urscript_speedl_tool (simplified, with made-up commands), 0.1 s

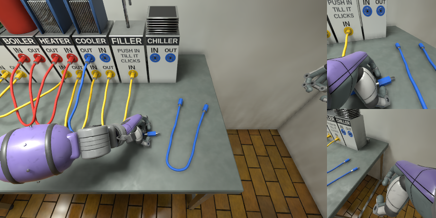R 403 310 282, -42 87 -26, -17 20 96, 16, tips 17 25 107, 17 68 108, 6 43 74, -10 40 66. L -48 497 272, 53 85 -1, 0 0 -100, 16, tips 17 -25 107, 17 -68 108, 6 -43 74, -10 -40 66. Base. Head 0 52. Camera 501, 0 79 62, 100 0 0

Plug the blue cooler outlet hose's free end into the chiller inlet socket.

right: speedl(in_tool([0.000, 0.000, 0.000, 0.00, 0.00, 0.00]), a=5)
right: rq_move(214)
right: set_thumb([0.000, 0.000, 0.000])
right: set_index([0.000, 0.000, 0.000])
right: set_middle([0.000, 0.000, 0.000])
right: set_ring([0.000, 0.000, 0.000])
left: speedl(in_tool([-0.016, 0.000, 0.022, 0.00, 0.00, 0.00]), a=5)
left: rq_move(212)
left: set_thumb([0.000, 0.000, 0.000])
left: set_index([0.000, 0.000, 0.000])
left: set_middle([0.000, 0.000, 0.000])
left: set_ring([0.000, 0.000, 0.000])
set_base([0.000, 0.000, 0.00])
set_head([0.00, 0.00])
